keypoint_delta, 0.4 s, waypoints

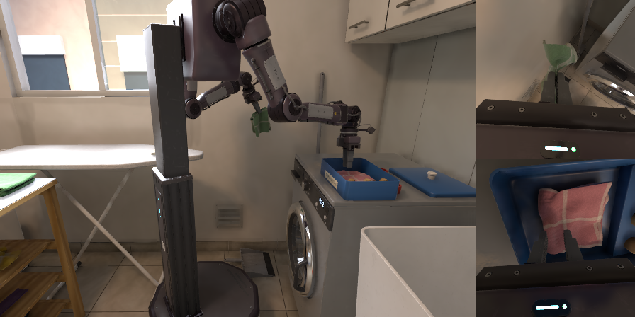R 457 345 1003, 1 98 -17, 1 -17 -98, 26. L 116 175 1462, 41 85 33, 52 8 -85, 2. Base. Camera 407, 0 30 95, 100 0 0

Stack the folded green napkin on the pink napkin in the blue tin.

R445391461551493553580497522 L516502511497501502500502494 B500500500
